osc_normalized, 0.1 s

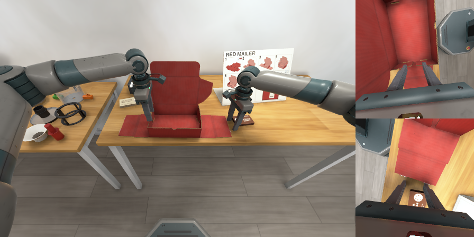R 605 -288 15, -6 -2 -100, 99 15 -6, 60. L 604 132 85, 2 -3 -100, -100 1 -2, 53. Base. Head 0 46. Camera 131 -3 545, 69 0 -72, 0 -100 0

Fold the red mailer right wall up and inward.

[-0.001, 0.003, 0.013, -0.002, -0.025, -0.005, 0.05, 0.000, 0.000, 0.000, 0.000, 0.000, 0.000, 0.13, 0.000, 0.000, 0.000, 0.000, 0.000]
